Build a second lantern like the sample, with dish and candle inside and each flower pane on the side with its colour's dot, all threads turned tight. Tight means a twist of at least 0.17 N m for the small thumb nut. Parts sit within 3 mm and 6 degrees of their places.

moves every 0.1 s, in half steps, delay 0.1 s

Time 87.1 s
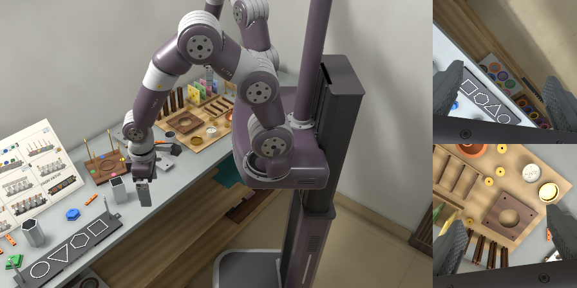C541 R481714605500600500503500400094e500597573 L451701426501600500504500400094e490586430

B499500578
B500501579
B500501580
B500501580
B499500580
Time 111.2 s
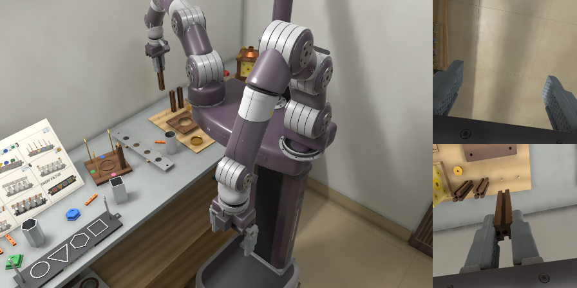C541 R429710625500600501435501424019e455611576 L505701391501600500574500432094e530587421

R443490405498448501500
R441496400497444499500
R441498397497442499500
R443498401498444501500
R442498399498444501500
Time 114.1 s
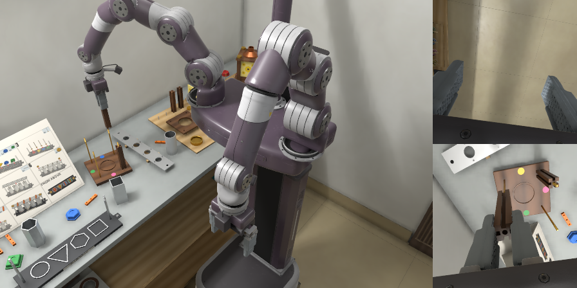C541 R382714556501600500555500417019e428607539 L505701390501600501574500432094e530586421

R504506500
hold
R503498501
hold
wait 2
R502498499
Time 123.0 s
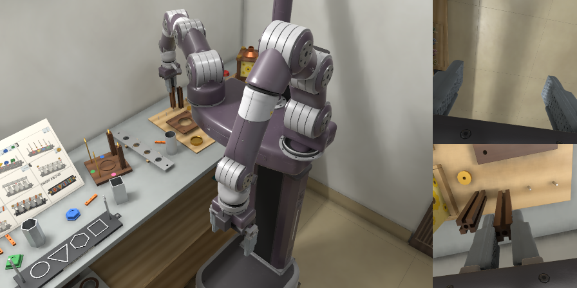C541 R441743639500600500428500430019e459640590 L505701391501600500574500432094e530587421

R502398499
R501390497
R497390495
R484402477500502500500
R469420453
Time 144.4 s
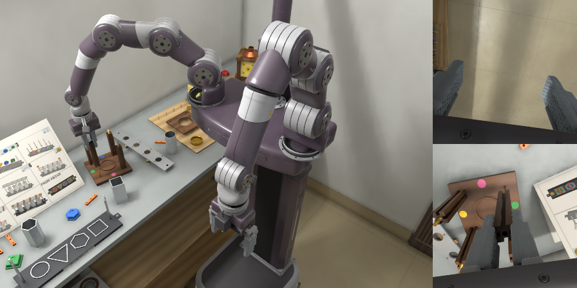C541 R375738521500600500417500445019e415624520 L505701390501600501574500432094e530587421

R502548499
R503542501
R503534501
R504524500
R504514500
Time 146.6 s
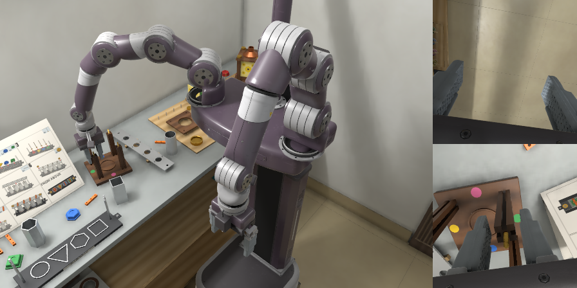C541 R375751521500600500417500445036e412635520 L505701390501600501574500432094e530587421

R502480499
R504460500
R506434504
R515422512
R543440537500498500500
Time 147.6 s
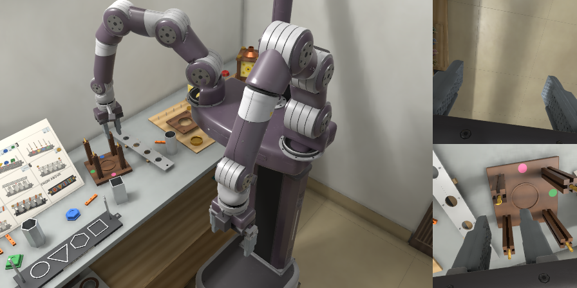C541 R397734542499600499419499442036e425613534 L505701391501600501574500432094e530587421

R589500578502494499500
R587498579501496497500
R588498581501496497500
R590500580502494499500
R590498580502494499500
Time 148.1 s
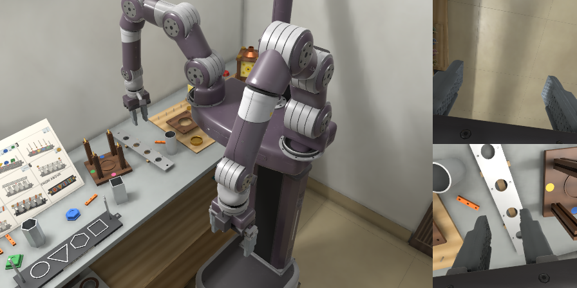C541 R420734564499600499422499437036e438610552 L505701390501600501574500432094e530587421

R589498578
R587500579502496499500
R587500579502494499500
R587498579503494496500
R585500576503496496500
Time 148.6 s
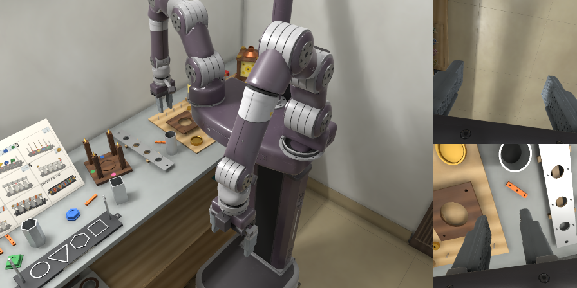C541 R444734585499600499425499433036e455610568 L505701391501600501574500432094e530587421

R579500572502496499500
R569500561502496499500
R552498545
R535498529501498497500
R519500515
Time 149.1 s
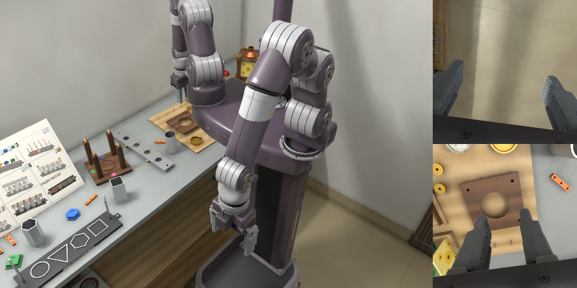C541 R460734600499600500427499431036e468612576 L505701391501600501574500432094e530587421

hold
hold
hold
hold
R501498497
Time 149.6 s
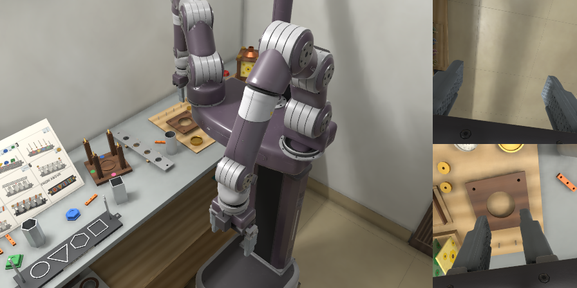C541 R461734601500600500427500431036e468612576 L505701391501600500574500432094e530587421

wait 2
R501498497
B496500500
B484502501
R503498501 B470503501
B458504502
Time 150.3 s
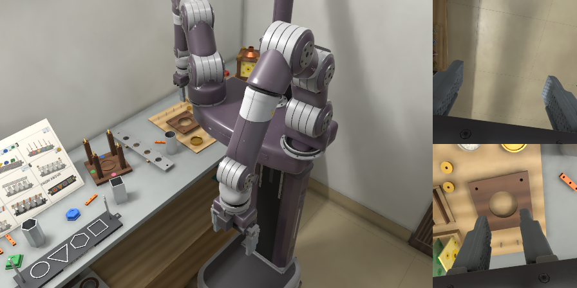C541 R464734604500600500428501431036e473612581 L509702394502600501574500432094e535587426

B449505502
R507500505 B446505502
B446505502
B452505502
B464504501
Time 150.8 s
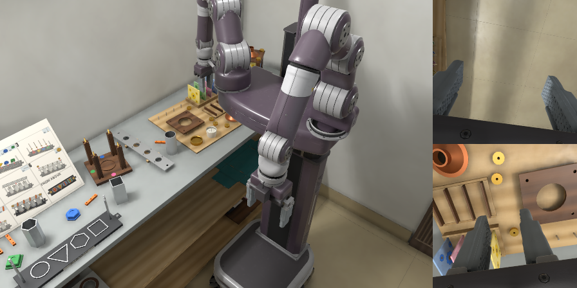C541 R486735624499600500428499431036e493612599 L533701415501600500574500433094e557587445

B476503501
hold
hold
hold
hold
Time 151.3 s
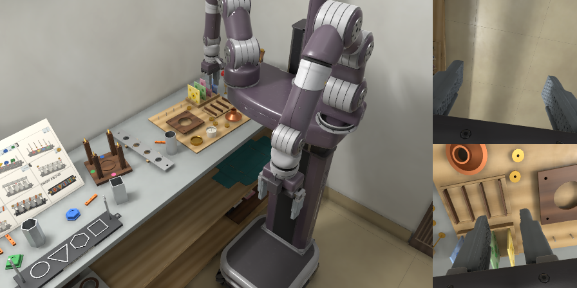C541 R489734627500600500428500430036e497612603 L536701417501600501574500433094e561587448

hold
hold
hold
hold
hold
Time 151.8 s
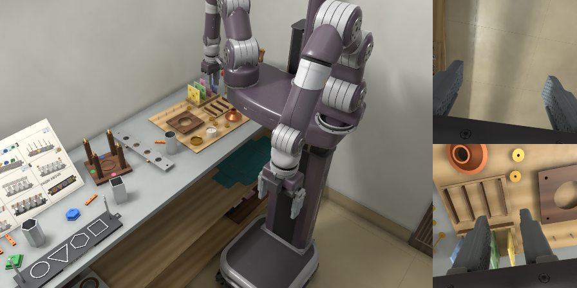C541 R490734627500600500428500430036e498612603 L537701418501600500574500433094e561587449

R499520498500500500482
R500544500
R501570502
R501590502
R501590502
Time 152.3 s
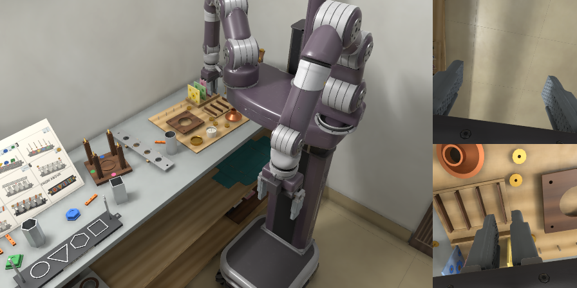C541 R490750628500600499428499430018e496626609 L537701418501600501574500433094e561587449

R500576500
R499558498
R499536498
R502516499
hold
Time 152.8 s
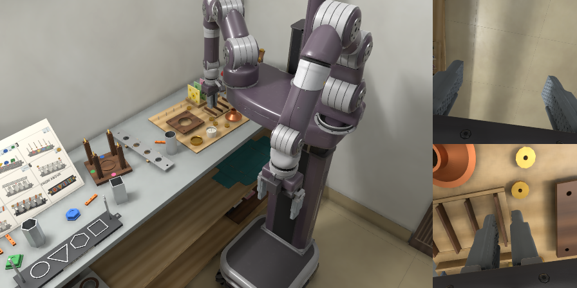C541 R489764628500600500428500430018e494639612 L537701418501600501574500433094e561587449

hold
hold
R498512510
R498528519
R499538516
R498538510
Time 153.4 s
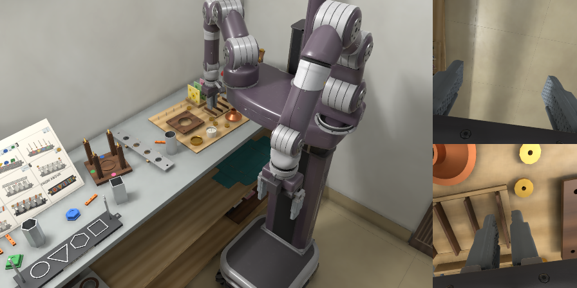C541 R489768631500600500428500430018e494645613 L537701418501600501574500433094e561587449

R500532504
R500522500
R501510497
R501502497
hold
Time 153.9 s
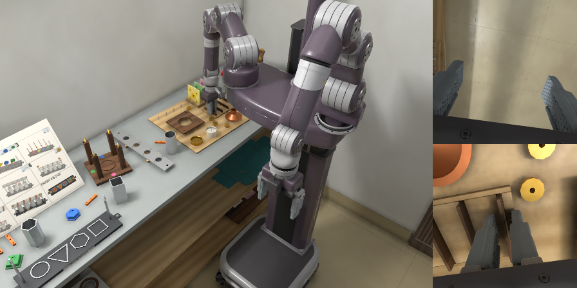C541 R489775632500600500428500430018e494651614 L537701418501600501574500433094e561587449

hold
R502498499502500499482
hold
hold
hold
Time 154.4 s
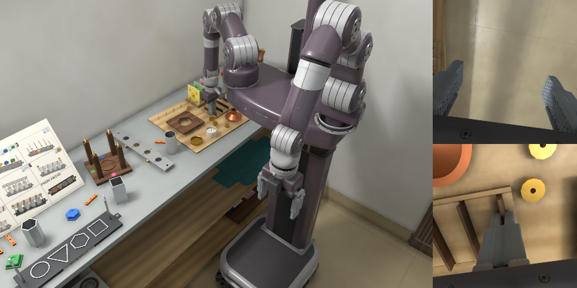C541 R489775632500600500428500430003e494651614 L537701418501600500574500433094e561587449

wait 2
R501494497
R499480498
R500462500
R502436499
R503414496
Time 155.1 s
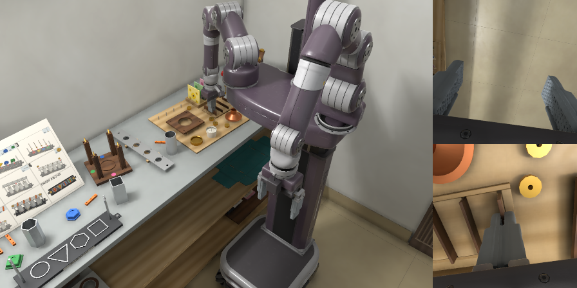C541 R489769632500600501428501430003e494642613 L537701418501600500574500433094e561587449

R501398497
R501390497
R500390496
R494396492
R470420466497502499500
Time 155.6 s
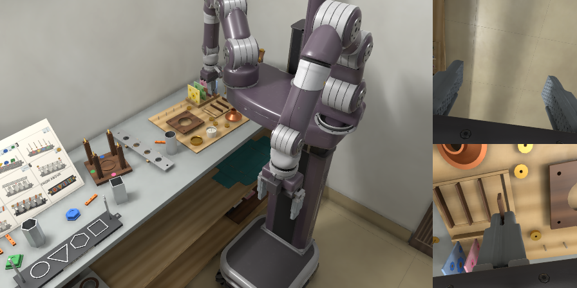C541 R488741631500600501428501430003e496616605 L537701418501600500574500433094e561587449

R443452439497504499500
R426476423498504501500
R417490413498504501500
R417496412498504501500
R417498414
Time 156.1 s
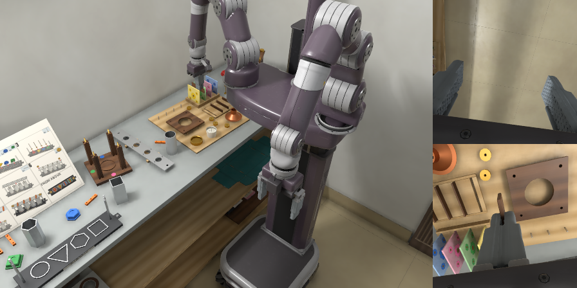C541 R470731613501600501426502433003e482608591 L537701418501600500574500433094e561587449

R419498413497504504500
R419496413
R419496413498504501500
R417498414498506501500
R417498412
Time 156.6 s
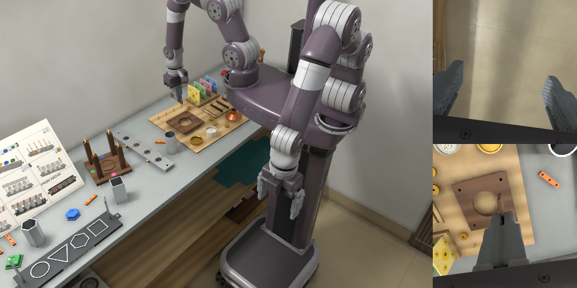C541 R448731590501600501423502436003e466608574 L537701418501600500574500433094e561587449

R417498412498504501500
R417496412498504501500
R419498413497504504500
R417498414497504504500
R418496415498504501500
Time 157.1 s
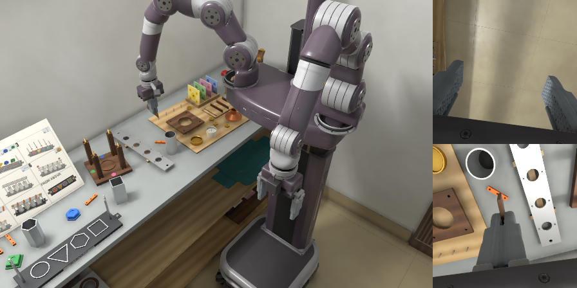C541 R424730566501600501421501439003e455612556 L537701418501600500574500433094e561587449

R417496414498506501500
R417498414
R417498414499504503500
R420496414499504503500
R425496421498504501500
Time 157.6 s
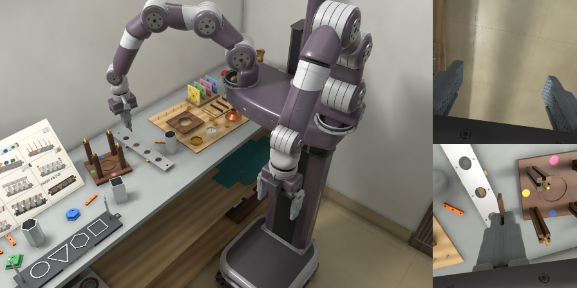C541 R401730543501600501418501443003e446621541 L537701417501600501574500433094e561587449

R435498432496504502500
R451498446
R468498462499502503500
R484498481
hold
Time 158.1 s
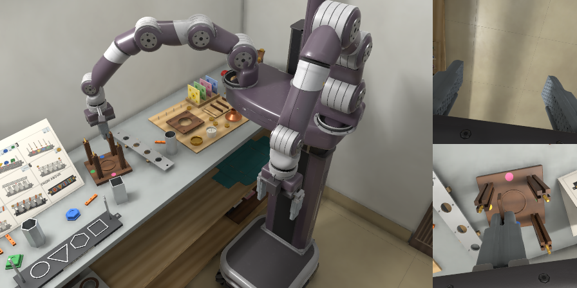C541 R387730528500600501417501445003e442631535 L537701417501600501574500433094e561587449

hold
hold
hold
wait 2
R504496503
hold
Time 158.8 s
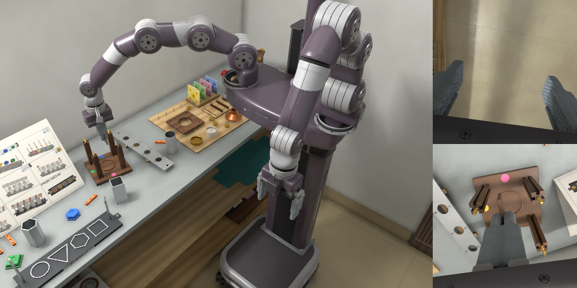C541 R386730528500600500417500445003e442631535 L537701417501600501574500433094e561587449

hold
hold
R509508518
R515520539
R518528556
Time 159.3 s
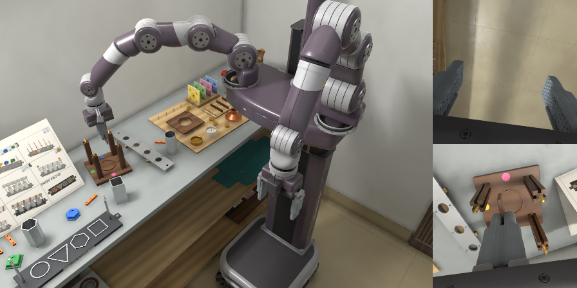C541 R387731531500600500417500445003e442631537 L537701417501600501574500433094e561587449

R519532562
R517534548
R511530526
R505524511
R504516503
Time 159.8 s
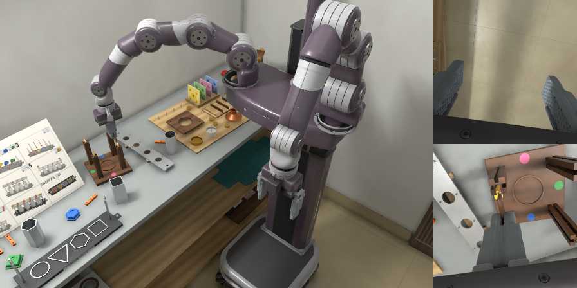C541 R391740543500600500417500445003e441635543 L537701418501600501574500433094e561587449

R504508500
hold
hold
hold
hold
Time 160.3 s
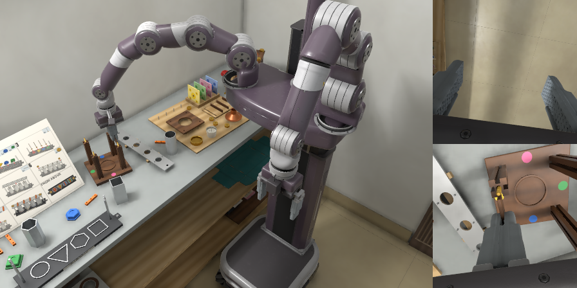C541 R391742543500600500417500445003e441636543 L537701418501600501574500433094e561587449

R500498500
hold
R503502501498498501500
R503506501
R503506501500500500500
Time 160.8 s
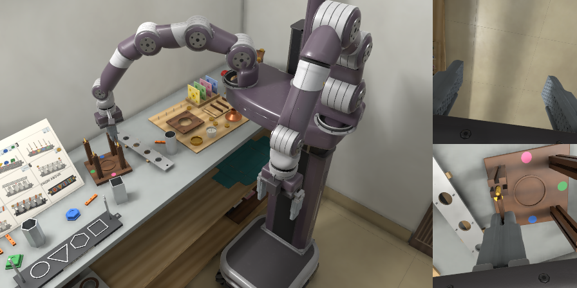C541 R390744543500600499417500444003e441637543 L537701417501600501574500433094e561587449

hold
R502500499
hold
hold
hold
R503514501
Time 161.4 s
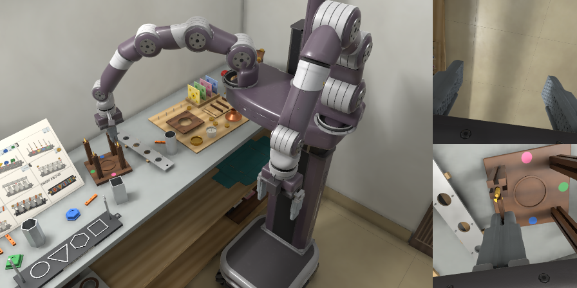C541 R390744543500600500417500444003e440638543 L537701417501600501574500433094e561587449

R503530501
R503538501
R502538499
R503538501
R503538501
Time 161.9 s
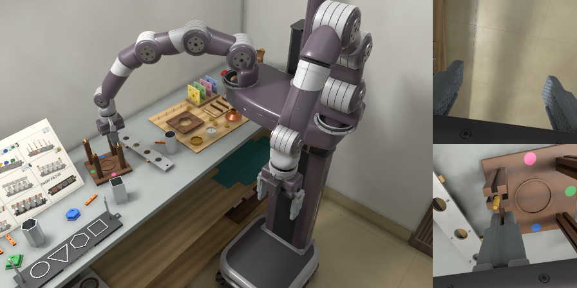C541 R390754543500600500417500444003e439648543 L537701418501600501574500433094e561587449

R504540500
R504540500
R503538501
R502538499
R502538499
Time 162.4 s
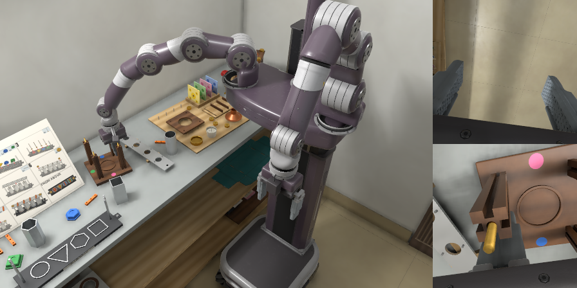C541 R390765543500600500417500444003e439659543 L537701417501600501574500433094e561587449

R503534501
R503524501
R504516500
R503506501
hold
